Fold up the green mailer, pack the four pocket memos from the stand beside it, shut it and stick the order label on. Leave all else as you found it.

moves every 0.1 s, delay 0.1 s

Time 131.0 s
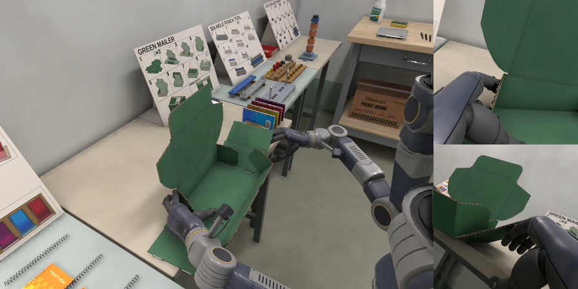C536 R546646439422559482439421503050t515514624i521579625m504579625r488580621l473582609e624652380 L486645381518549586591525467096t524512623i523393624m506394625r490460566l479461560e567652297

R494479480500500498500 Lt485505497
R493481477500500497500 Li502503501
R492482477499499497500 Lt485506497
R492483477499499498500 Li502504501
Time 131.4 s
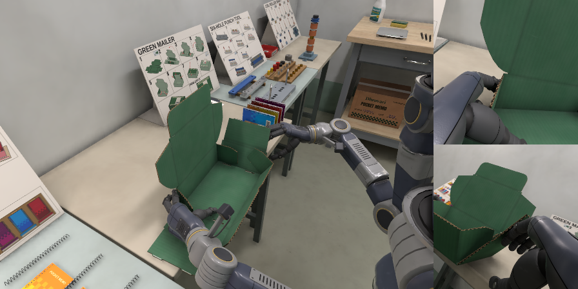C536 R543637431424562481436423504050t515514624i521579625m504579625r488580621l473582609e624652376 L486645382517549586591525467096t524512623i523392624m506394625r490460566l479461560e567652297

R494488482i500501500 Li501503501
R498494491 Lt484505497
hold
Lt483505497
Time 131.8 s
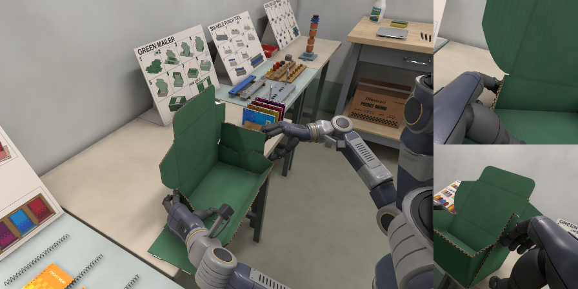C536 R540632424425564480434425504050t515514624i521578625m504579625r488580621l473582609e624651374 L486645381517548586591525467096t524513623i524395625m506394625r490460566l479461560e567652297

hold
Ri501502500 Lt482505497
R500500500500500499500 Lt481504497
Re504500504 Li501500500
hold
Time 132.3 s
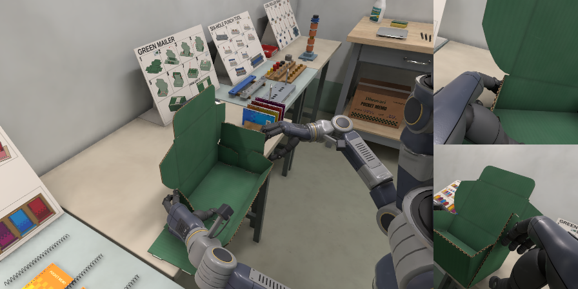C536 R540632424426564480434425504050t515514624i521579625m504579625r488580621l473582609e624651374 L486645381518548586591525467096t523513623i524395625m506394625r490460566l479461560e567652297

Re506500503 Lt481504497
Ri500501501 Lt480504497i501500500l499501501
Re506500503 Li501500500
Lt479504496i500501500l498501500
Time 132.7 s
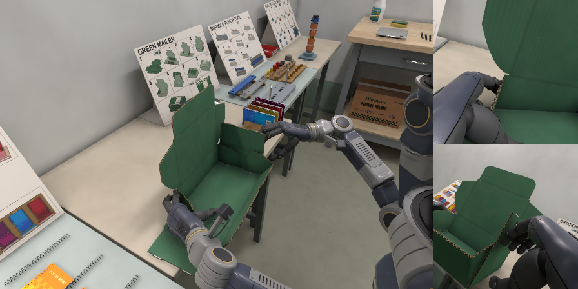C536 R540632424426564480434425504050t515514624i521580626m504579625r488580621l473582609e627651375 L486645381518548586591525467096t523513623i524394624m506394625r490460566l479461560e567652297

Re506500503 Li500501500l499500500
Lt477504496
Re505501503 Lt478504496
Ri500501499 Ll499500500
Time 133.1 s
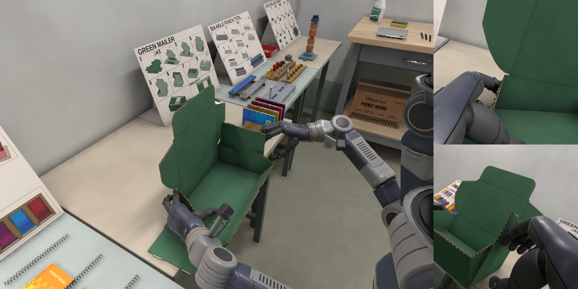C536 R540632424426564480434425504050t515514624i521579626m504579625r488580621l473582609e629651376 L486645381518548586591525468096t523513623i524395624m506394625r490460566l478462560e567652297

Re506500503 Lt477504496
Li500499500
Re506500504 Lt476503496
Lt475503496l500500499
